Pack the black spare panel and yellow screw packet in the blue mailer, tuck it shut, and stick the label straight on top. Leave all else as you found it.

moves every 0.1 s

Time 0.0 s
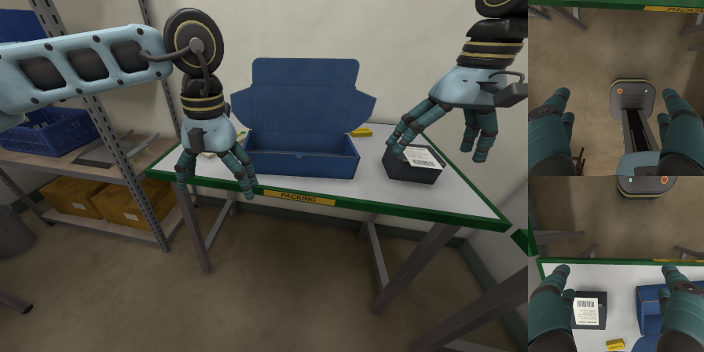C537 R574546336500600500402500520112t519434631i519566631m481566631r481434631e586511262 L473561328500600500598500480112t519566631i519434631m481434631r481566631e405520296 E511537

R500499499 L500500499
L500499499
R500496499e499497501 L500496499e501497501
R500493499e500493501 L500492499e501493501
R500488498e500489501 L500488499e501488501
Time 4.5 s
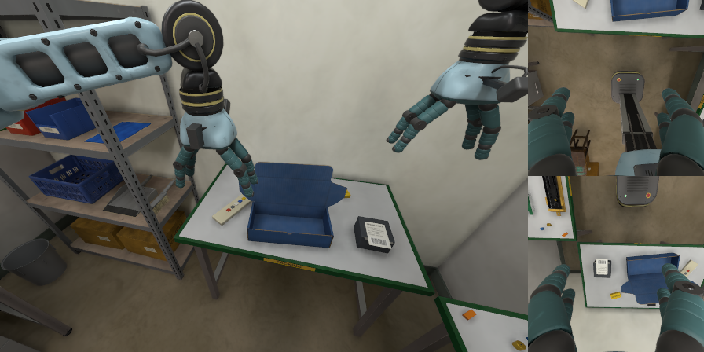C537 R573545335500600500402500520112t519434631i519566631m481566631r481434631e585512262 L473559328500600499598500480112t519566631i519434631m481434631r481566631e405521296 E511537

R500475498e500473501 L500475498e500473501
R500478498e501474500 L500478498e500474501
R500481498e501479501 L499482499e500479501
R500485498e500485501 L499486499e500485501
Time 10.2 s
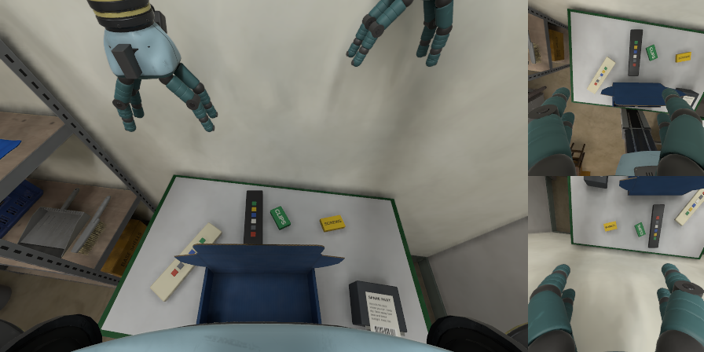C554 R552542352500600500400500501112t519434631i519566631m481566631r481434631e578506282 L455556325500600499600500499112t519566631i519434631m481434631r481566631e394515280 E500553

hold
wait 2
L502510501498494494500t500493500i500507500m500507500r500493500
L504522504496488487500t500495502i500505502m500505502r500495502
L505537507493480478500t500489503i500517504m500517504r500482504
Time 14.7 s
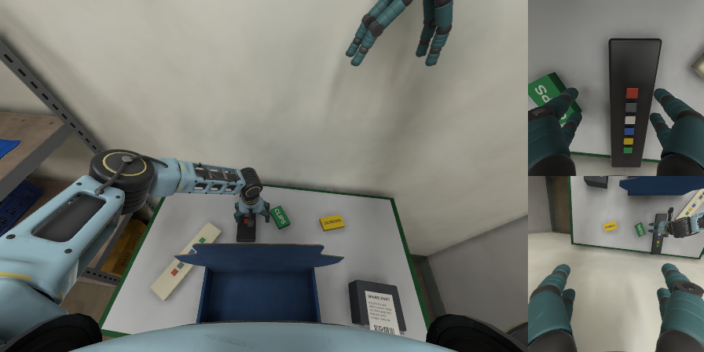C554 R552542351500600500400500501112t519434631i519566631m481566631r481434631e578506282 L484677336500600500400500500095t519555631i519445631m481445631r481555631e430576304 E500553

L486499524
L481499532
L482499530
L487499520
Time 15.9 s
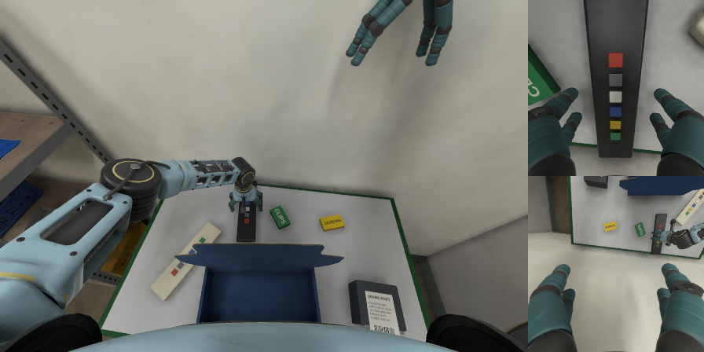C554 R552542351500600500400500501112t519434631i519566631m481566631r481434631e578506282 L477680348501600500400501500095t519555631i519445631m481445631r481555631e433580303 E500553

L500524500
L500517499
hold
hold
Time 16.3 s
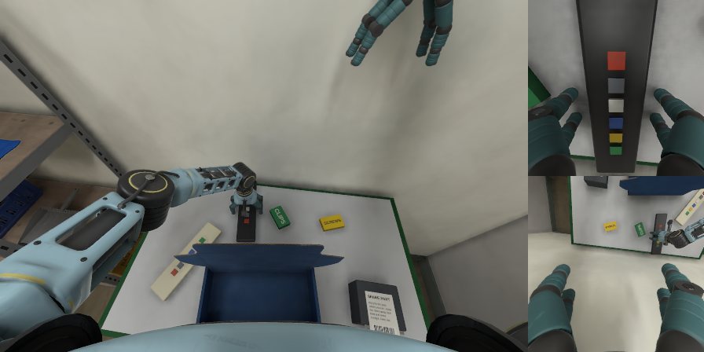C554 R552542351500600500400500500112t519434631i519566631m481566631r481434631e578506282 L477686348500600500400500500095t519555631i519445631m481445631r481555631e437585300 E500553

hold
hold
Lt500487500i500512500m500512500r500488500
L499500499
Lt500488500i500512500m500512500r500488500
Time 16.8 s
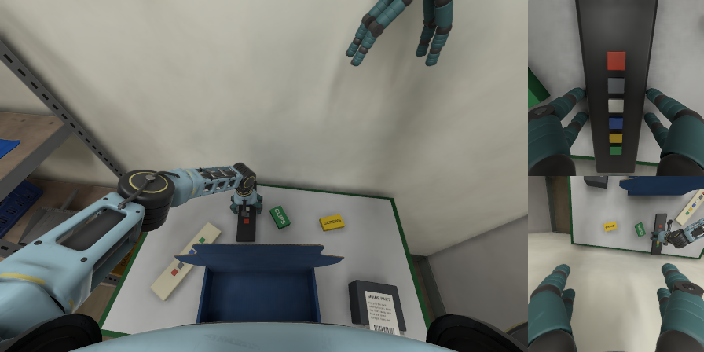C554 R552542351500600500400500501112t519434631i519566631m481566631r481434631e578506282 L477686348500600500400500500074t519544631i519454631m481454631r481546631e437585300 E500553

L499501498t500489500i500512500m500512500r500488500
Lt500495500i500505500m500505500r500495500
Lt500499500i500502500m500501500r500499500
Lt500492499i500513499m500513499r500488499
Lt500484498i500525497m500525497r500477497
Lt500479497i500532495m500532495r500470495
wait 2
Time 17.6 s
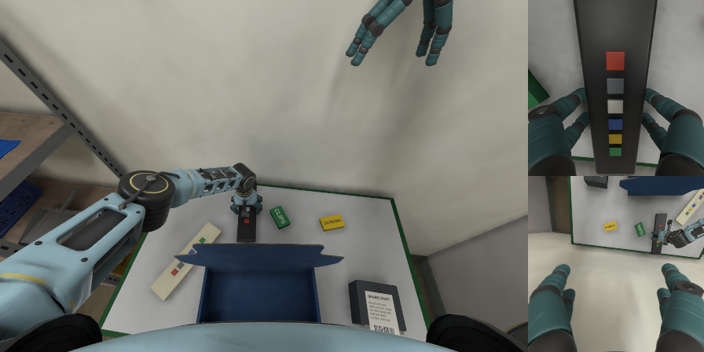C554 R552542351500600500400500501112t519434631i519566631m481566631r481434631e578506282 L477686348501600500400501500066t519540631i519458631m481458631r481541631e437586300 E500553

R500516495501504500500t500506500i500494500m500494500r500506500e512508500 L499486499e495488506
R502535493502508500500t500512500i500488500m500488500r500512500e524514498 L499471499500501500500
R504556489503513500500t500511500i500489500m500489500r500511500e537523496 L500455499497511499500
R506569487504516500500t500511500i500489500m500489500r500511500e541531497 L500445498495523497500
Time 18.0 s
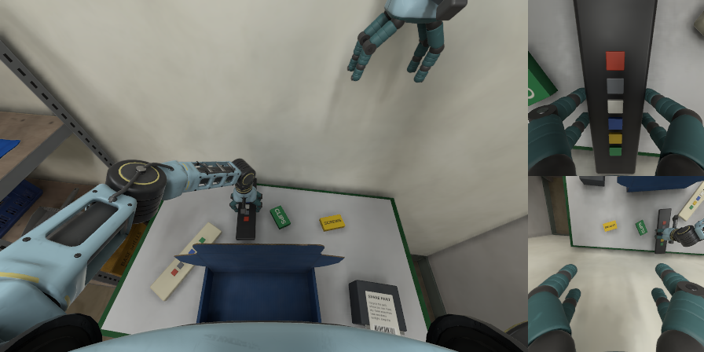C554 R553551350501600501400501508095t519445631i519556632m481556632r481444632e585509280 L477679348501600500400501503066t519540631i519458631m481458631r481541631e433579303 E500553

R506576485505518500500t500510500i500490500m500490500r500510500e541534497 L502434497493534495500
R506579484506519499500t500504501i500494501m500494501r500506501e536536498 L503425496492539494500
R505579484507518497500t500503500i500498500m500498500r500502500e529534498 L504419492491540494500
R504580484507518496500i500499500m500499500r500501500e523534500 L504418488491539494500
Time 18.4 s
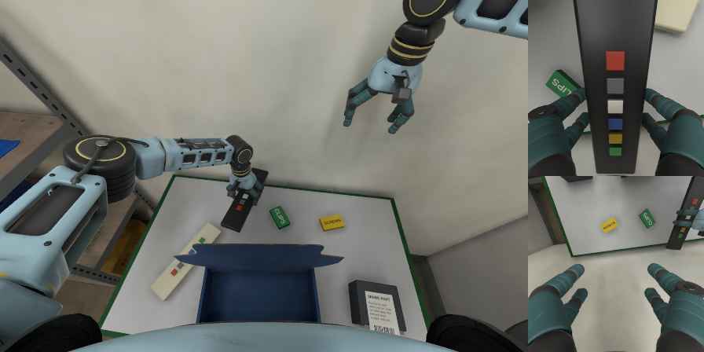C554 R555577346503600507404501529080t519452632i519548632m481548632r481452632e598521279 L478656347504599491409508542066t519540631i519458631m481458631r481541631e425567306 E500553

R504580484508517495500t500509500i500487500m500487500r500513500e518537504 L505419481491538494500
R505580484508517495500t500501499i500498499m500498499r500502499e514536506 L505420476492536493500
R505580485509517495500t500505500i500493500m500493500r500507500e510537508 L506423469492534494500
R505580485509518496500t500497499i500504499m500504499r500496499e506538510 L506425463493532494500
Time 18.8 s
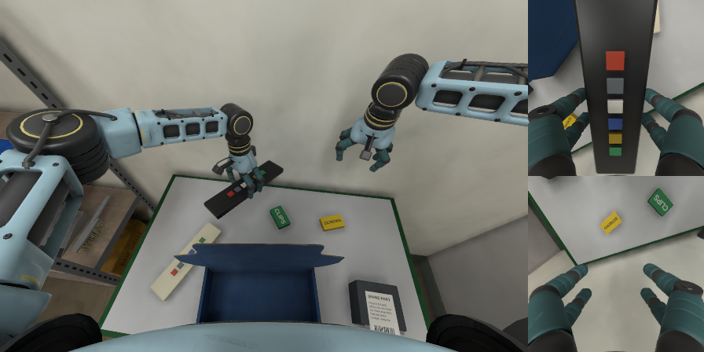C554 R557604341512598515412503547069t519457631i519542632m481542632r481458632e603533280 L480630340505598480435519573066t519540631i519458631m481458631r481541631e419555306 E500553

R504580485508519497500e505541510 L506430456494531495500
R505580485506521500500 L506434449494529495500
R505580485504523503500e500544509 L506441442494527496500
R506580486502525505500e497543509 L505448436495525497500
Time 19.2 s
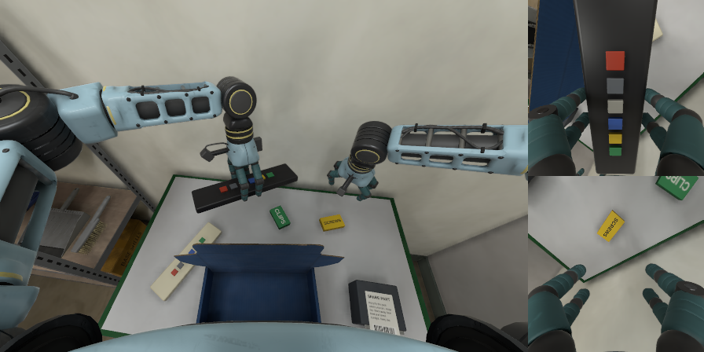C554 R559632337517597518425500567074t519455631i519545631m481545631r481455631e604546284 L483609325503596473464526589066t519540631i519458631m481459631r481541631e413546304 E500553

R505581487499528508500 L505458429496523497500
R505580489496530511500 L504468424497521498500
R504577491494532513500 L504483420498519499500e496491497
R504572493493533514500 L504497419499516499500e500493499
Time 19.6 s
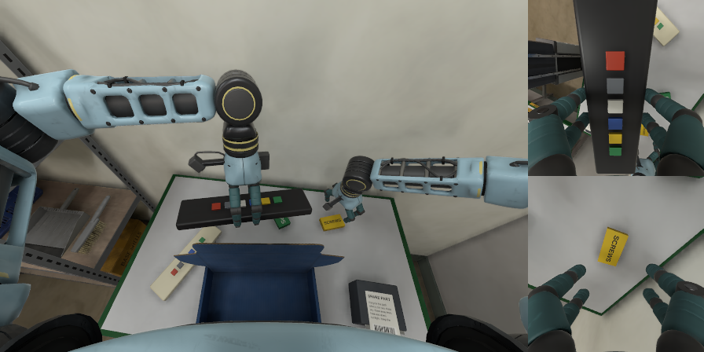C554 R560658333511599510451497587075t519455631i519545631m481545631r481455631e602560286 L484597301498596470487529595066t519540631i519458631m481459631r481541631e410541303 E500553

R503560496493529512500 L504515421500513499500e507498502
R503546498494523509500 L504530426501510499500
R501527500496514506500 L504546435503508499500
L505557446504506499500
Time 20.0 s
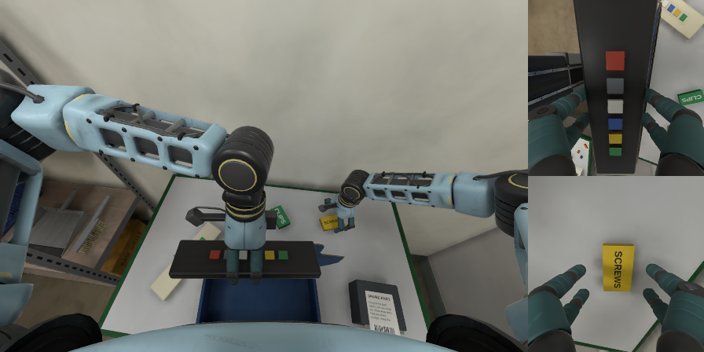C554 R561675332501600500479500598075t519455631i519545631m481545631r481455631e598570288 L486605277495596473500527596066t519540631i519458631m481459631r481541631e414542304 E500553

L505567459506504499500
L505573470507502498500e532528510
L505577482508501498500
L506579491509500497500
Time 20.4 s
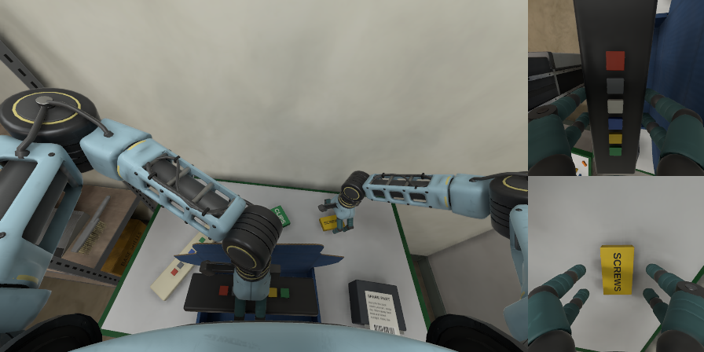C554 R561677332500600500480500598075t519455631i519545631m481545631r481455631e597571288 L488629267495598481503519598066t519540631i519458631m481459631r481541631e425551308 E500553

L505579500510499497500
L505576506511499496500
L504565508512498496500
L502551507512498497500
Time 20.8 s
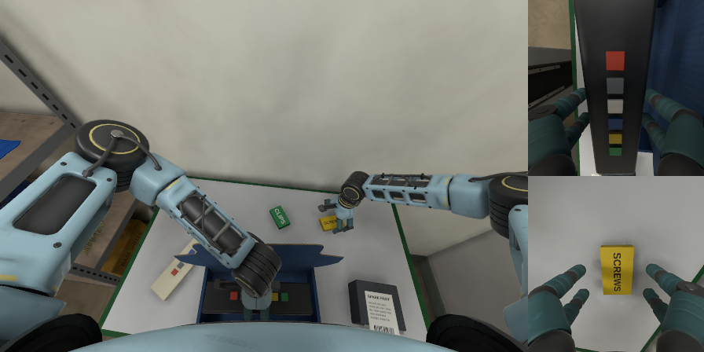C554 R561677332500600500480500598075t519455631i519545631m481545631r481455631e597571288 L490655268498600492502508600066t519540631i519458631m481459631r481541631e433565307 E500553

L501531504509499498500
hold
L500504500
hold
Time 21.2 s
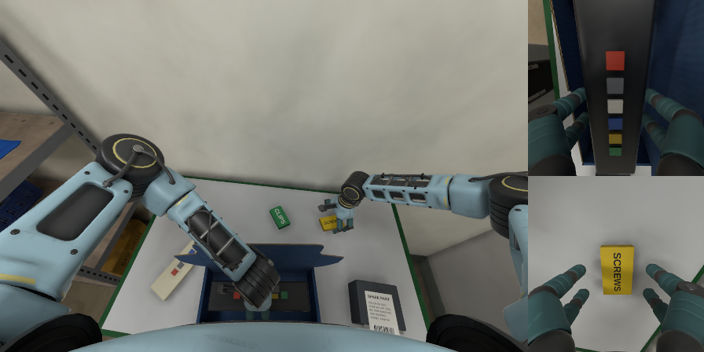C554 R561677332500600500480500598075t519455631i519545631m481545631r481455631e597571288 L490662269499600499502501600066t519540631i519458631m481459631r481541631e436569307 E500553

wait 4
R499498498
hold
hold
hold
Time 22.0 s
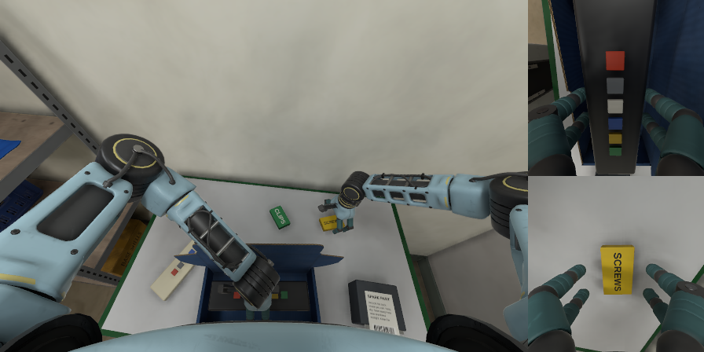C554 R561677332500600500480500598075t519455631i519545631m481545631r481455631e598571288 L490663270500600500502500600066t519540631i519458631m481459631r481541631e436569307 E500553

R499508500 L500514500
R500518502 L501529501
R500524502 L501542501
R499524501 L500544501e504531490
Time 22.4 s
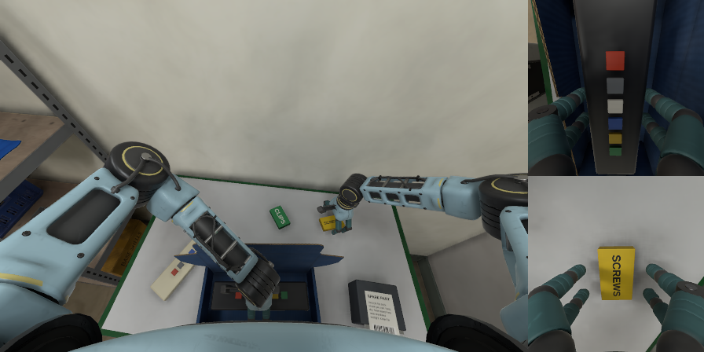C554 R561681333500600500480500598075t519455631i519545631m481545631r481455631e595574289 L491670270499600499502501600066t519540631i519458631m481459631r481541631e437574305 E500553

R499517499 L499540500e497533488
R499508499 L499534499e492533487
L499525499e491528487
L499519499e492520490
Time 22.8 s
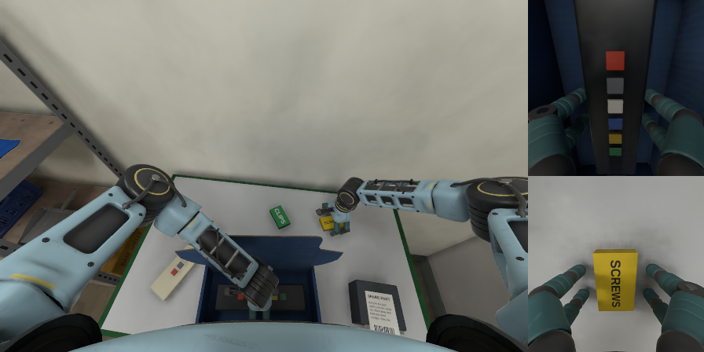C554 R561685333500600500480500598075t519455631i519545631m481545631r481455631e594576289 L491682270499600499502501600066t519540631i519458631m481459631r481541631e436584301 E500553

Le495512493
L499505499
hold
hold
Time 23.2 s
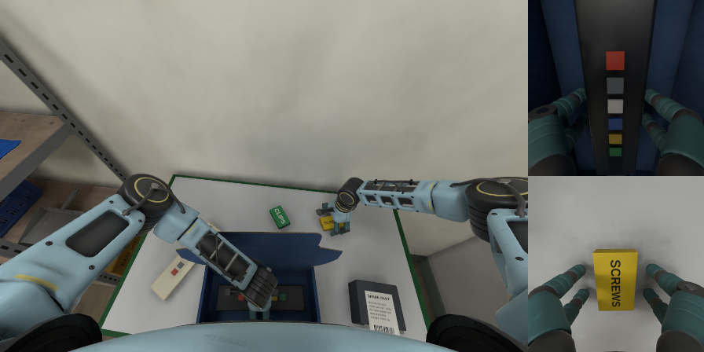C554 R561685333500600500480500598075t519455631i519545631m481545631r481455631e593576289 L491685270500600499502501600066t519540631i519458631m481459631r481541631e435588299 E500553

hold
R499500499t500513500i500488500m500488500r500512500 Lt500490500i500516499m500516499r500485499
Lt500499500i500499500m500499500r500499500e495504498
R499501499t500512500i500488500m500488500r500512500 L499499499t500502500i500498500m500498500r500502500
Rt500512500i500488500m500488500r500512500 Lt500504500i500496500m500496500r500504500e492507496
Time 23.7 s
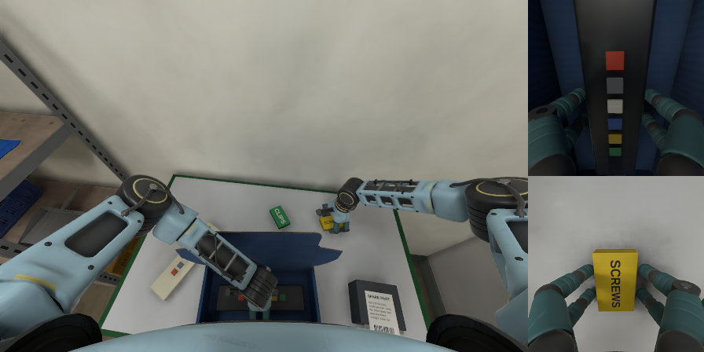C554 R561686333500600500480500598052t519467631i519535631m481535631r481465631e593576289 L491685270500600499502501600069t519542631i519456631m481456631r481542631e434588299 E500553

Rt500505500i500489500m500489500r500511500 L499499499t500507500i500495500m500495500r500506500
Rt500499500i500501500m500501500r500501500 Li500495500m500495500
Rt500504499i500493499m500494499r500505499 L499499500t500503500i500498500m500498500
Rt500509498i500487497m500487497r500512497 Lr500501500
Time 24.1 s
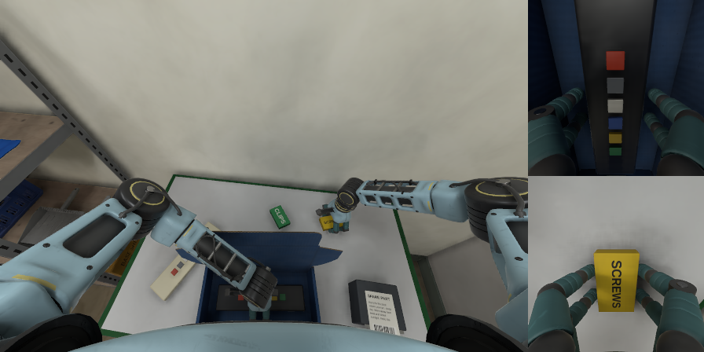C554 R561686333500600500480500598046t519470631i519532631m481531631r481469631e593576290 L491685270500600500502501600080t519548631i519452631m481452631r481547631e432589298 E500553

Rt500513498i500481496m500482496r500517496 Li500501500
Rt500512498i500482496r500517496
R499492499 L499491499
R499480499m500483496 L499476499
R502468493498501499500e514480496 L500460497499496501500
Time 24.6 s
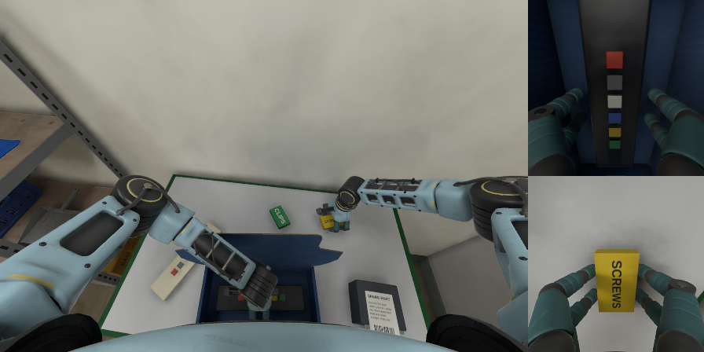C554 R561682333500600500480500598044t519471631i519531631m481531631r481470631e594575289 L491680270500600500501500600079t519548631i519452631m481452631r481547631e432588299 E500553

R507462483495502499500e520476491 L502450492495490502500
R513461468492503500500e526474484 L505444486490481505500
R520462452491503500500 L508439481484472507500
R524466440491503500500 L510433478479466509500
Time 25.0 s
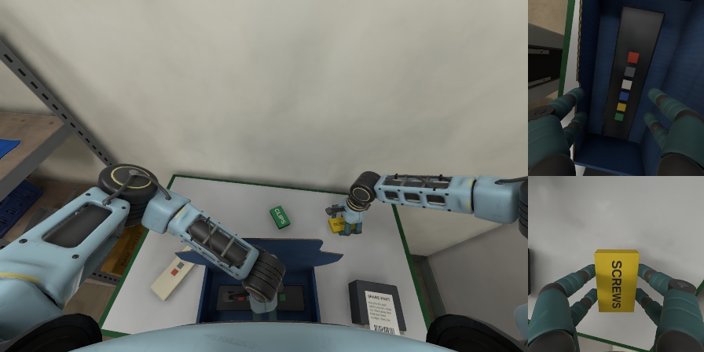C554 R566670322500600493483507598044t519471631i519531631m481531631r481470631e603567284 L493662266496599487479512597079t519548631i519452631m481452631r481547631e429583301 E500553

R527471433491503500500 L510427480476463510500
R525476430492504501500 L509423485474464510500
R524479428492503501500 L506420492472466509500
R520483425493503501500 L503419501471467507500
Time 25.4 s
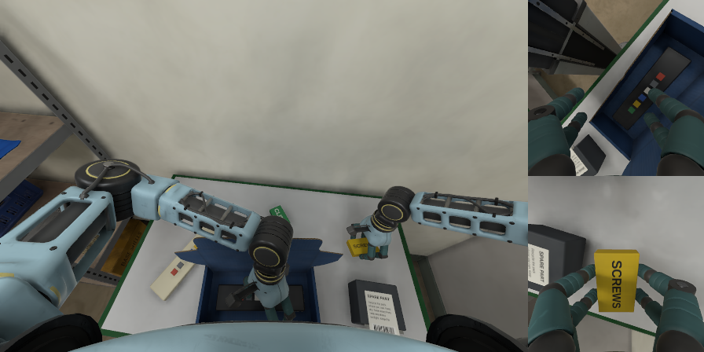C554 R574662300499599484487515598044t519471631i519531631m481531631r481470631e615561266 L495636261497591458441532574079t519548631i519452631m481452631r481547631e424579303 E500553

R516487423493502501500 L500419510471467505500
R506491423494500502500 L496422519470467502500
R494494423495498503500 L491427528469466500500e454490488
R476496431497494503500 L486437537469465498500
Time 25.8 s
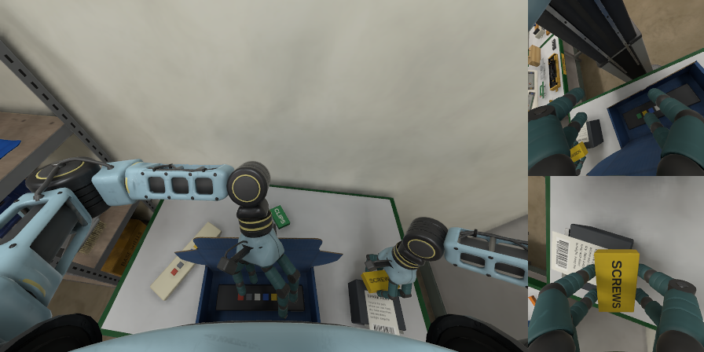C553 R576659275496598479486520597044t519471631i519531631m481531631r481470631e620559246 L495611267516572433419548533079t519548631i519452631m481452631r481547631e412576301 E500553

R456497444499489504500 L481447543469464497500
R439498461501483504500 L477460547469464496500
R428497478503478505500e488525554 L474472550468464495500
R423496491505474505500e478535570 L471484552468464495500
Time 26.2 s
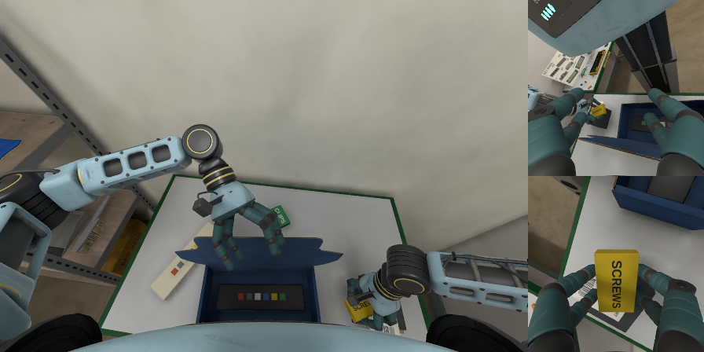C553 R557659263497598480466518592044t519471631i519531631m481531631r481470631e620562250 L489597283548545425418554480079t519548631i519452631m481452631r481547631e395575292 E500553

R421495500506471505500 L469495552469463495500
R422494506507467505500 L466506550469463496500
R424493510508463504500 L462516548469463496500
R431494512509459504500 L458526547470463497500
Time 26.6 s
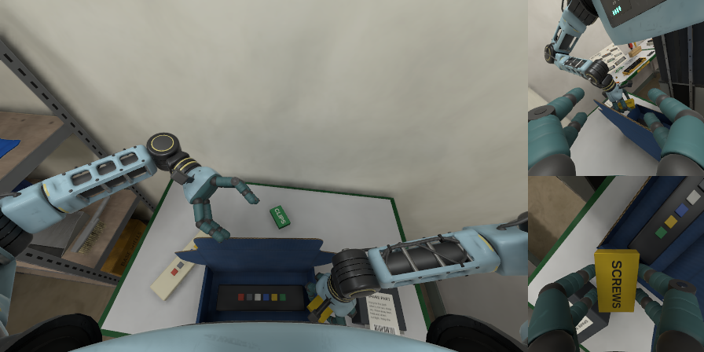C554 R532657265499599487433509574044t519471631i519531631m481531631r481470631e607576276 L479598300578518441439541432079t519548631i519452631m481452631r481547631e384577279 E500553

R440495513509458503500 L455536545471463498500e482512463
R453496511508457503500 L453545542474464501500e487517462
R465498509507458503500 L452552536476466503500e492522462
R477500505506462502500 L451557529480470507500e496523464
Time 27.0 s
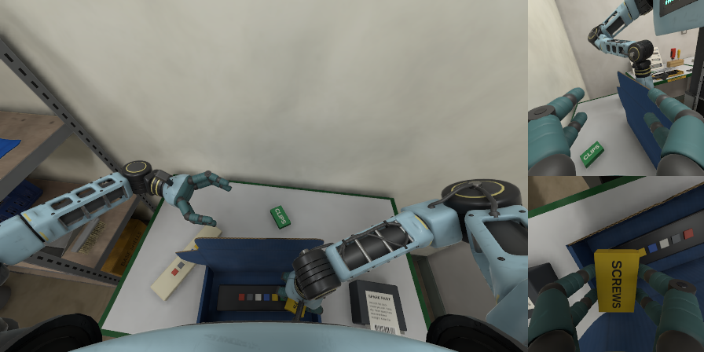C554 R517656269500600496406502534044t519471631i519531631m481531631r481470631e589581291 L464613315596505473473516405079t519548631i519452631m481452631r481547631e379582267 E500553

R487501503505468501500 L450560523483473510500e499522467
R494501501503475501500 L449561516488477514500e499516472
R498501501502481501500 L447561510491481517500
R499501500501487500500 L445559503495486521500
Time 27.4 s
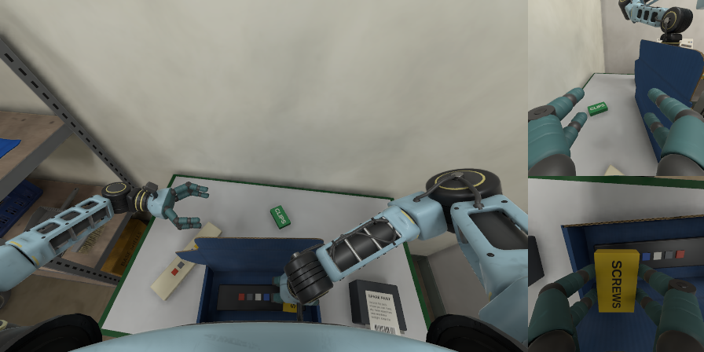C554 R514657270500600499400500505044t519471631i519531631m481531631r481470631e582579296 L446633321598518497497499400079t519548631i519452631m481452631r481547631e378588257 E500553

R500500499501493500500 L442554496498492524500
R501500499 L441546490500497525500
L442536486501500523500
L451525485501502520500
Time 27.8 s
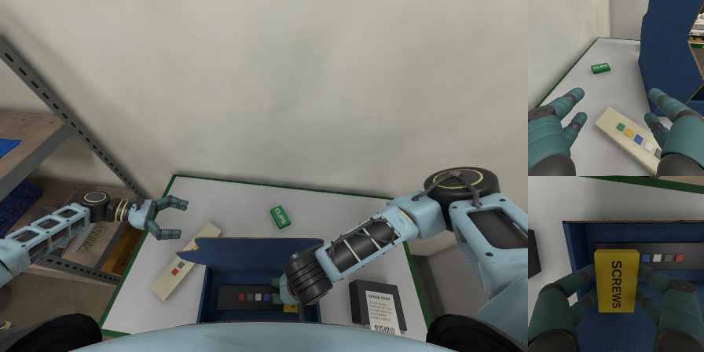C554 R514657270500600500400500501044t519471631i519531631m481531631r481470631e582579296 L427649319590543501502499400079t519548631i519452631m481452631r481547631e376584254 E500553

L463516486501502515500
L476509490501502510500
hold
hold
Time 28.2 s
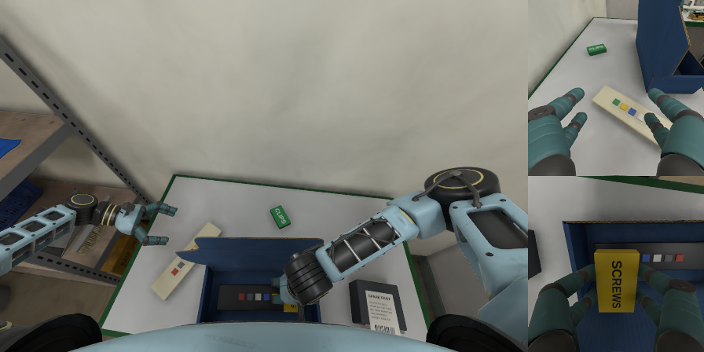C553 R514657270500600500400500501044t519471631i519531631m481531631r481470631e582579297 L418652316585552500500500400079t519548631i519452631m481452631r481547631e373581253 E500553

hold
L501499499
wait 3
R502500499 L502499499
hold
L503499498
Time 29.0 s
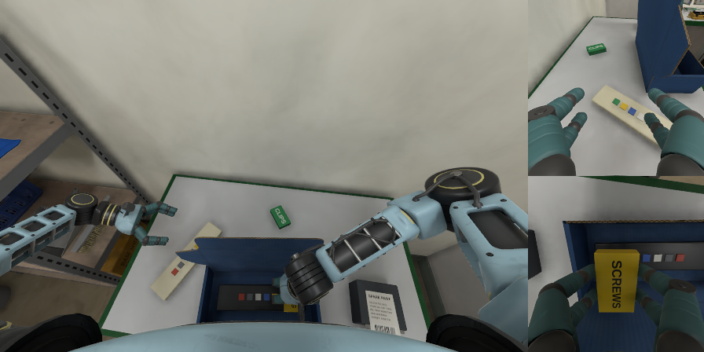C554 R514657270500600500400500501044t519471631i519531631m481531631r481470631e582579296 L418652316585553500499500400079t519548631i519452631m481452631r481547631e373580252 E500553

L502499498
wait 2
R501500499
Re498496502 L501497499
Re497494501 L501493499e500492502
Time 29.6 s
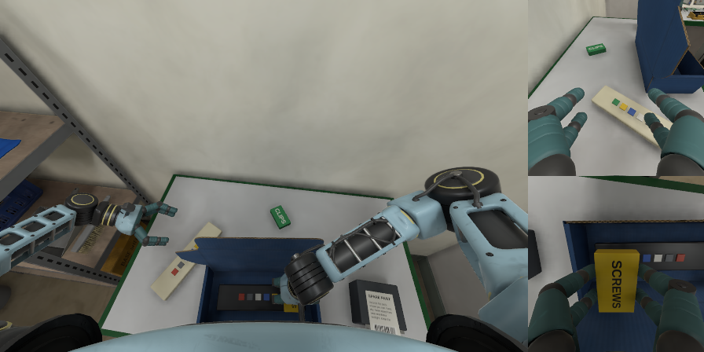C554 R514657270500600500400500501044t519471631i519531631m481531631r481470631e582579296 L418652316585553500499500400079t519548631i519452631m481452631r481547631e373580252 E500553

R501500499e497492500 L501488499e500487502
Re497491498 L501483499e500483502
Re497489497 L501480499e501480501
Re496487497 L501476499e501478501
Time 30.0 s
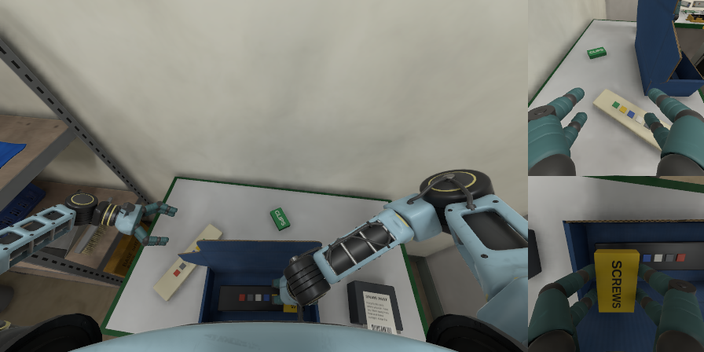C554 R514663270500600500400500501044t519471631i519531631m481531631r481470631e581581296 L418652316585553500499500400079t519548631i519452631m481452631r481547631e373581253 E500553

Re496486496 L501475499e501477501
Re496486496 L501475499e501477501
Re496487496 L501477499e501478501
Re497489497 L501480499e501481501
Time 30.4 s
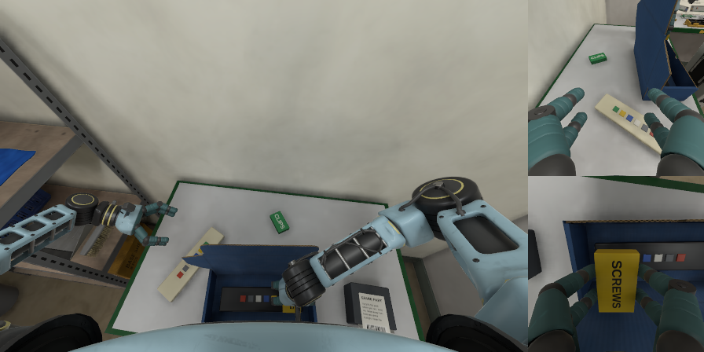C554 R514671270500600500400500501044t519471631i519531631m481531631r481470631e579585295 L418652316585553500499500400079t519548631i519452631m481452631r481547631e373581253 E500553

R501499499e497491498 L501484499e500485501
R501498499e498494499 L501489499e500490500
hold
hold
